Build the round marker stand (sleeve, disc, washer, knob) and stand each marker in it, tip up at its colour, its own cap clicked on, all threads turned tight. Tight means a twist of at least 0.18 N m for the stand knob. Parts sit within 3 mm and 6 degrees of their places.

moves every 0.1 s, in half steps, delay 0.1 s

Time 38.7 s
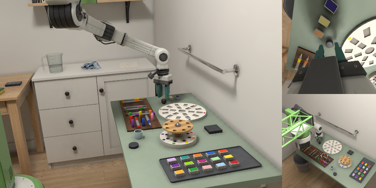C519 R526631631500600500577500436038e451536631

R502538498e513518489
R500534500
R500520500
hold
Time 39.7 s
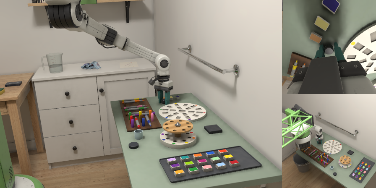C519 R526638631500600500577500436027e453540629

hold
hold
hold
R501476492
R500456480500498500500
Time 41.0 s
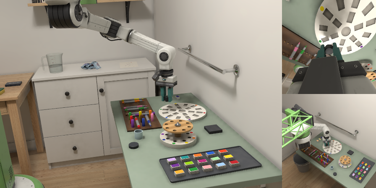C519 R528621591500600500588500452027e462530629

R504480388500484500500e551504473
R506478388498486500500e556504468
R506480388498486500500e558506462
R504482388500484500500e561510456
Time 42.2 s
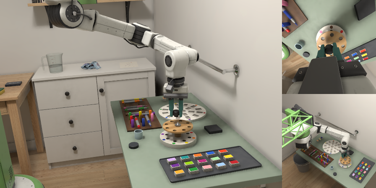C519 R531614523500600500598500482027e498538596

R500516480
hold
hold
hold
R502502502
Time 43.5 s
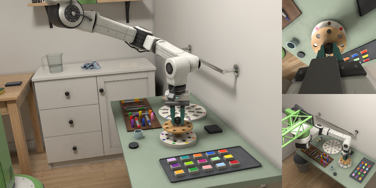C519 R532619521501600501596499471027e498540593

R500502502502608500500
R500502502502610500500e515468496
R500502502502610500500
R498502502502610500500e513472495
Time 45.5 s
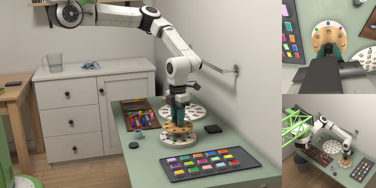C519 R532619520500600500466500594027e508519588

R498502502500610500500
R498502502500610500500e505488492
R498502502500610500500
R498502502500604500500
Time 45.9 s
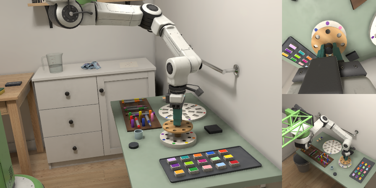C519 R532619521500600500545500589027e509516586

R498502502500566500500
hold
R498502502500504500500
hold
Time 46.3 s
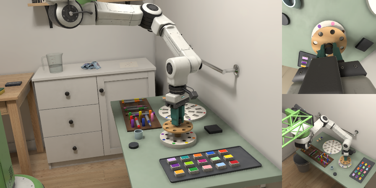C519 R532619521500600500569500572027e509516586

R498502502500500500510
hold
hold
hold
R500498500500494500500
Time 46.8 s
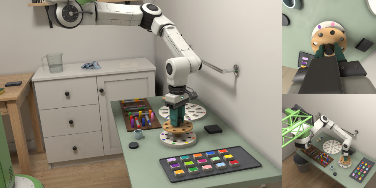C519 R531620521500600500569500572037e509517586

R500498500500454500500e502496496
R500498500500412500500
R500498498500392500500
R500500500500388500500e495512506
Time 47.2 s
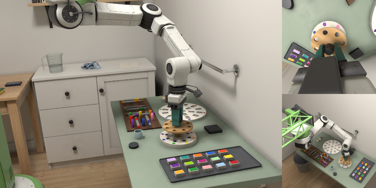C519 R532619521499600500522500598037e508517587

R500500500500388500500
R500500500500388500500e498506504
R500500500500388500500
R500498500500388500500
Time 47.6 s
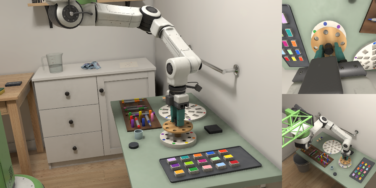C519 R532619521499600500442500582037e508519588

R500498500500386500500e495510506
R500500498500386500500
R500500498500388500500e496512504
R500500500500388500500
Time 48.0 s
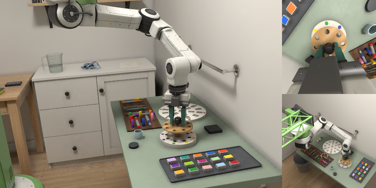C519 R532619521500600499401500511037e506522590

R498498500500388500500e496512504
R498498500500388500500
R500498502500388500500
R500500500500388500500e493516505
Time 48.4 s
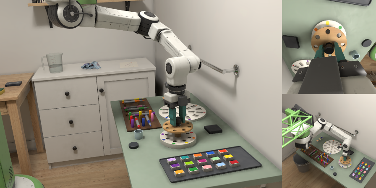C519 R532619521501600499425500434037e504526591

R500500500500388500500
R500500500500388500500e494518503
R500500500500388502500
R500498500500388500500e489522507
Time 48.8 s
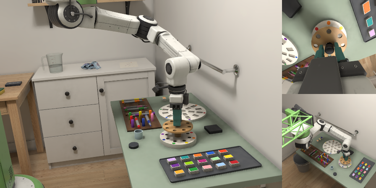C519 R532619521500600500499500400037e503530592

R500498500500386500500
R498500500500388500500e489522505
R500500500500388500500
R500498500500388500500e487526505
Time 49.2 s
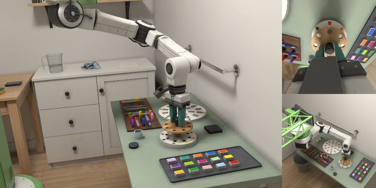C519 R532619521500600501574500433037e501536593

R500500500498388500500
R500500500498396500464e485528504
R498500500500434500500
R500498500500476500500
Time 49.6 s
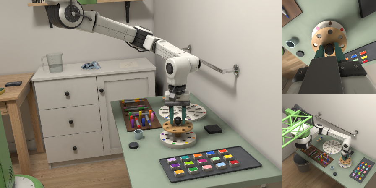C519 R532619521500600500600500496033e498541594

R500500500500496500500
hold
hold
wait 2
R498500500500546500500
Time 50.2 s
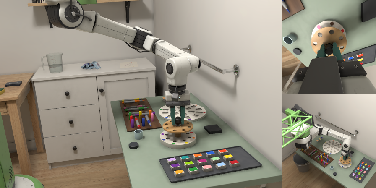C519 R532619521500600500600500498027e498541594

R498500500500592500500e515472496
R498500500502610500500
R498500500502612500500e515470496
R498500500500612500500
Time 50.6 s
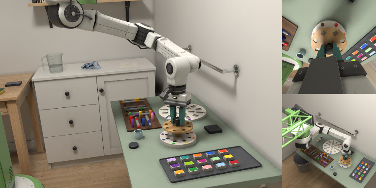C519 R532619521500600500572500431027e501536593

R498500500500612500500e512470497
R498500502502612500500
R498500502502614500500e513472493
R498500502500614500500
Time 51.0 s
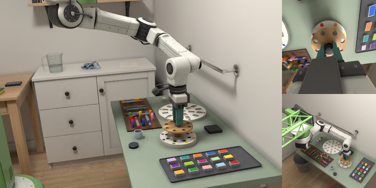C519 R532619520500600500497500400027e503530592

R498500502500612500500e511476493
R498500502502612500500
R498500502502612498500
R498500502500612500500e507482495
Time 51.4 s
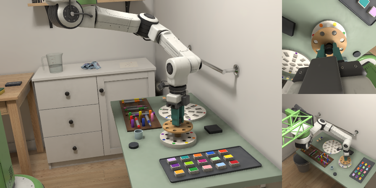C519 R532619520500600500424500434027e505526591

R498500504502612500500
R498500504502612498500e509478491
R498500504500612500500
R498500504502612500500e507484493
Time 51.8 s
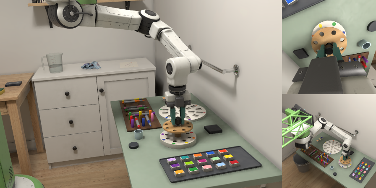C519 R532619520500600499401500511027e506522589

R500500504502612498500
R500500504500612498500e507482493
R500500504500612498500
R500500502500612498500
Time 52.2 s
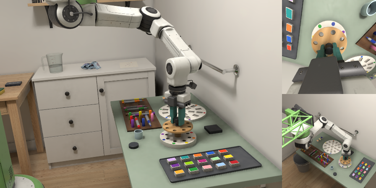C519 R532619520500600500441500581027e508519588

R500500502500612498500e505488492
R500500502500612498500
R500500502500612498500e505488492
R500500502500612500500
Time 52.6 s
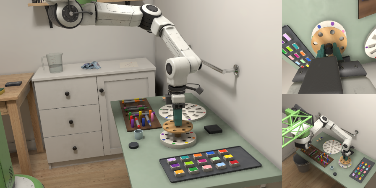C519 R532619521500600500520500598027e509517587

R500500502500606500500
R500500502500566500500e502494496
R500500502500524500500
hold
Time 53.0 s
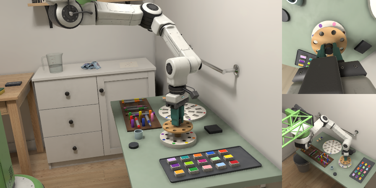C519 R532619521500600500565500576027e509516586

hold
R500500500500500500510
hold
hold
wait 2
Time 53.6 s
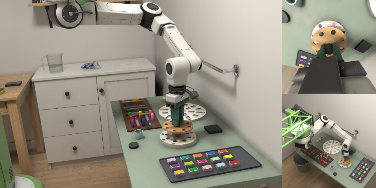C519 R532619521500600500565500576032e509516586

hold
R500498500500492500500
R500498500500454500500
R500500500500412500500e498506504
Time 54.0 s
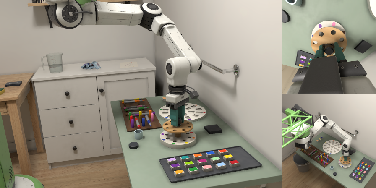C519 R532619521500600500560500580037e509516586

R500500500500392500500
R500498500500388500500e498508502
R498500500500388500500
R498500500500388500500e498510502
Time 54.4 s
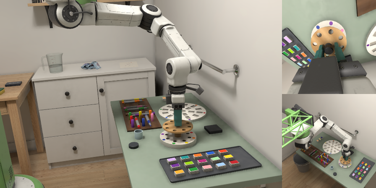C519 R532619521500600500485500599037e508518588

R500500500500388500500
R502498500500388500500e495512506
R500498500500388500500
R498500500500388500500e495510506
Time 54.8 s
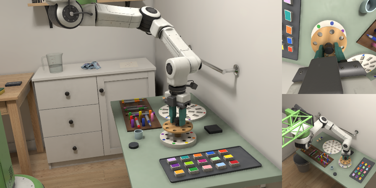C519 R532619521500600500417500555037e507521589

R498500498500388500500
R500498500500386500500e496512504
R500500500500386500500
R500500500500388500500e493518505
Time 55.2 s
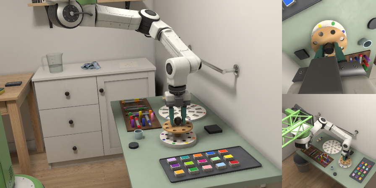C519 R532619521500600500403500474037e506524590

R500500500500388500500
R498498500500388500500e493516505
R498500500500388500500
R500500500500388500500e491518507
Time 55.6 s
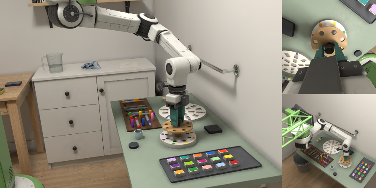C519 R532619521500600500454500411037e504528591

R500500500500388500500
R500498500500388500500e491520505
R500500500500388500500
R500500500500388500500e489522505
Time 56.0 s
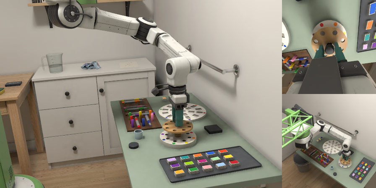C519 R532619521500600500536500407037e502533592

R500500500500388500500
R500498500500388500500
R500500500500388498500e485530504
R498500500500394498463
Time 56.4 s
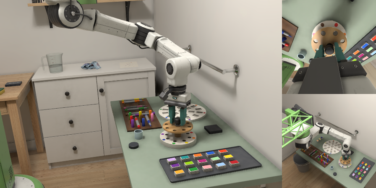C519 R532619521500600500593500464037e499539593

R498498500500434500500
R500500500500476500500e498502500
hold
hold
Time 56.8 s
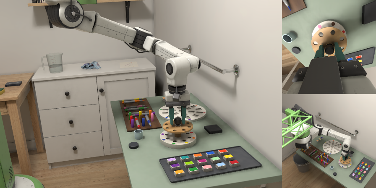C519 R532620521500600500600500504036e498541593

hold
hold
hold
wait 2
R498498500500546500500
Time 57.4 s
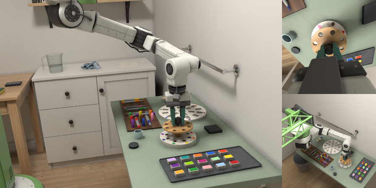C519 R532620521500600500600500504027e498541593

R498498500500594500500e512474499
R498498500500612500500
R498498500500614500500e517468496
R498498500500614500500
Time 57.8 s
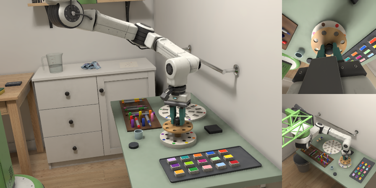C519 R532620521501600500575500434027e501535593

R498498500500614500500e513474493
R498498500502616500500
R496498500502616500500e513472493
R496498502500614500500
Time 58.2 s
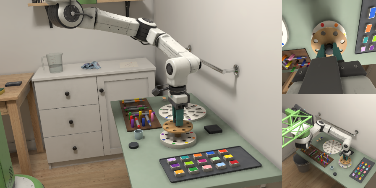C519 R532620520501600500501500400027e503530592

R496498502502614500500e511474493
R496498502502614500500
R498498502502614500500e511476491
R498498504502614500500
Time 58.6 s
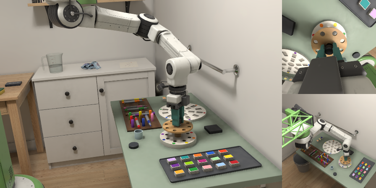C519 R532620520500600499426500433027e505526590

R498498504502614500500e509478493
R498498504502614498500
R498498504502614498500e507482493
R498498504502614498500
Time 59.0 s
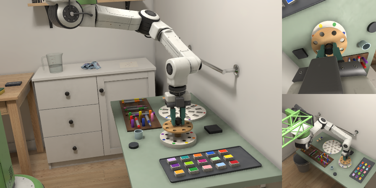C519 R532620520500600499401500510027e507522589

R500498504502616498500e507482493
R500498504502616498500e507482493
R500498504500614498500e507480493
R500498504500614500500
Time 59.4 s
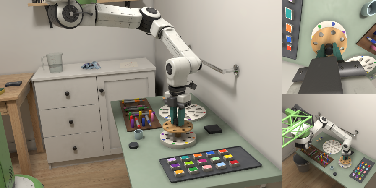C519 R532620520500600500442500581027e508519588

R500498504500614498500
R500500502500614498500e505484494
R500500502500614500500
R500500502500614500500
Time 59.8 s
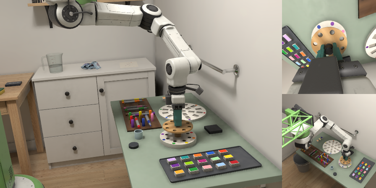C519 R532620521500600500522500598027e509517586

R500500502500606500500e502494496
R500498502500568500500
hold
hold
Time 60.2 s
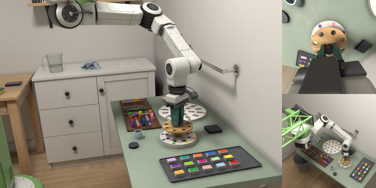C519 R532620521500600500567500574027e509516586

hold
R500498500500500500510
R500498500500500500509
hold
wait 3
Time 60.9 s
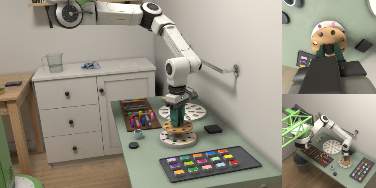C519 R532620521500600500567500574036e509516586

R500500500500476500500
R500500500500430500500e500504498
R500500500500398500500
R500500500500390500500e498508504
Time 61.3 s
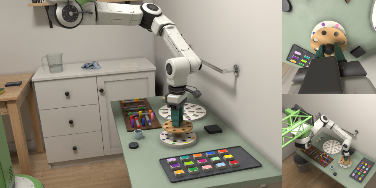C519 R532620521500600500528500596036e509517586

R500500500500388500500
R498498498500388500500e498506504
R498498500500388500500
R500500500500388500500
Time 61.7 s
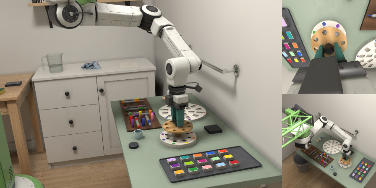C519 R532620521500600500448500585036e508519588

R500500500500386500500e495512506
R500500500500386500500
R500500500500388500500e495510506
R500500500500388500500
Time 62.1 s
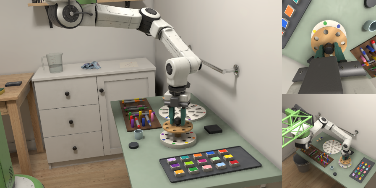C519 R532620521500600500402500518036e507522589

R500498500500388500500e495510506
R498500500500388500500
R500498500500388500500
R500498500500386500500e491518509
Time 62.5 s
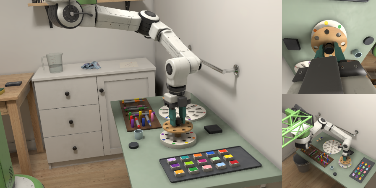C519 R532620521500600500421500439036e505525590

R498500500500386500500
R498500498500388500500e494518503
R500500500500388500500
R500498500500388500500e491520505
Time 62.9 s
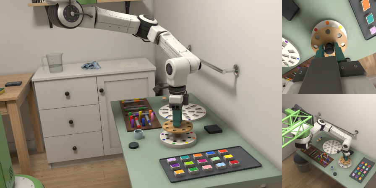C519 R532620521500600500493500400036e503530592

R500500500500388500500
R500500500500388500500e489522505
R500500500500388500500
R500498500500388498500e487524507
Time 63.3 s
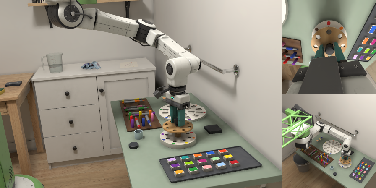C519 R532620521500600500570500428036e501535593

R500500500500386498500
R500500500498386500500e485528504
R498500500498412500464
R500498500500458500500
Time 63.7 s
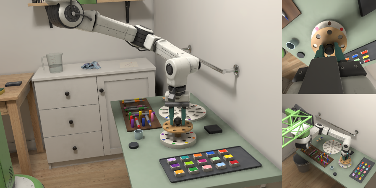C519 R532620521500600500600500498036e498540594

hold
hold
hold
hold
